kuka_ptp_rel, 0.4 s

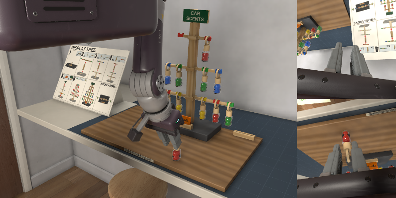R joints -30 63 57 79 19 -47 12, 350 -83 84, 49 1 -87, -2 100 0, 23. L joints 39 43 12 105 -105 -29 43, 460 377 329, 44 -24 -87, 48 88 0, 21. Torso joints 981. Base. Camera -196 -438 432, 74 59 -32, 62 -78 -1

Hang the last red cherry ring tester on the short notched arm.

R: PTP_REL {A1 0.13, A2 0.28, A3 -0.08, A4 -0.30, A5 -0.07, A6 0.09, A7 -0.09}
L: PTP_REL {A1 -0.04, A2 0.03, A3 -0.03, A4 -0.03, A5 -0.03, A6 0.02, A7 0.08}
